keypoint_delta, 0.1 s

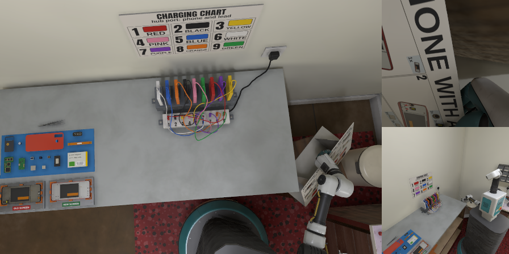R 636 1398 82, 59 71 38, -75 31 59, 0, tips 15 38 124, 22 50 125, 3 53 125, -13 55 122, -28 57 109. Base. Camera 2091, -1 99 17, 100 1 0

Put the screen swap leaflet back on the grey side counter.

R506497496497502501497501501t502518493i498490496m501494497r501498499l500499499
